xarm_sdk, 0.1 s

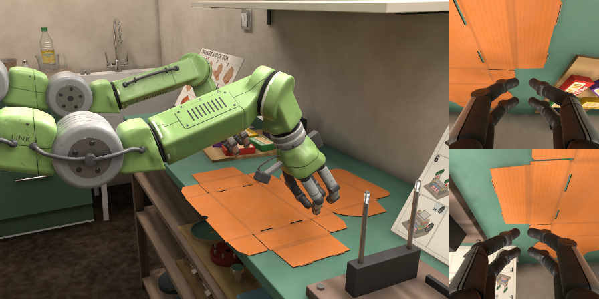R 675 -197 95, 46 2 -89, -3 100 0, 11, tips 18 -14 145, 18 14 144, -18 14 144, -18 -14 144. L 689 211 79, 48 2 -88, -4 100 0, 16, tips 18 15 146, 18 -16 146, -18 -16 146, -18 16 146. Base. Camera 206 -845 470, 37 87 -32, 92 -39 -1
right.set_servo_cartesian([674.6, -196.8, 94.6, 179.8, 27.4, -178.1])
right.set_gripper_position(75)
right.move_thumb(18.4, -13.6, 145.0)
right.move_index(18.4, 13.5, 144.4)
right.move_middle(-18.4, 13.6, 144.4)
right.move_ring(-18.4, -13.6, 144.4)
left.set_servo_cartesian([689.4, 210.6, 79.4, 179.9, 28.6, -178.0])
left.set_gripper_position(107)
left.move_thumb(18.4, 15.4, 146.1)
left.move_index(18.4, -16.4, 145.8)
left.move_middle(-18.4, -16.4, 145.8)
left.move_ring(-18.4, 16.0, 145.8)
base.move(0.0, 0.0, 0.0)

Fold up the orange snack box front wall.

right.set_servo_cartesian([720.7, -205.7, 70.1, 179.9, 32.6, -177.6])
right.set_gripper_position(41)
right.move_thumb(18.4, -13.4, 144.8)
right.move_index(18.4, 12.5, 143.8)
right.move_middle(-18.4, 12.4, 144.7)
right.move_ring(-18.4, -12.6, 143.8)
left.set_servo_cartesian([727.7, 220.3, 56.9, 180.1, 33.4, -177.1])
left.set_gripper_position(120)
left.move_thumb(18.4, 17.1, 146.9)
left.move_index(18.4, -17.3, 146.6)
left.move_middle(-18.4, -17.3, 146.6)
left.move_ring(-18.4, 16.7, 146.6)
base.move(0.0, -0.1, 0.0)
